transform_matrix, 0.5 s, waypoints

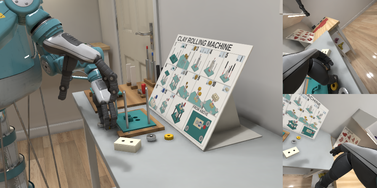R 439 -228 211, 0 0 -100, 100 0 0, 96, tips 15 -12 123, 21 106 124, 4 106 125. L 382 28 37, 0 0 -100, -64 76 0, 33, tips 15 -23 124, 24 -71 125, 6 -71 125. Base. Camera 679 -814 393, -20 94 -29, 98 18 -8
right matrix: 0.000 1.000 0.000 0.439 1.000 0.000 0.000 -0.228 0.000 0.000 -1.000 0.211; gripper: 0.096; thumb: 0.015 -0.012 0.123; index: 0.021 0.106 0.124; middle: 0.004 0.106 0.125
left matrix: -0.765 -0.645 0.003 0.382 -0.645 0.765 0.004 0.028 -0.004 0.001 -1.000 0.037; gripper: 0.033; thumb: 0.015 -0.023 0.124; index: 0.024 -0.071 0.125; middle: 0.006 -0.071 0.125
base: 0.000 0.000 0.000

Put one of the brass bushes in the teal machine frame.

left matrix: -0.882 -0.453 0.135 0.381 -0.449 0.892 0.058 0.054 -0.146 -0.010 -0.989 0.063; thumb: 0.015 -0.022 0.125; index: 0.024 -0.070 0.126
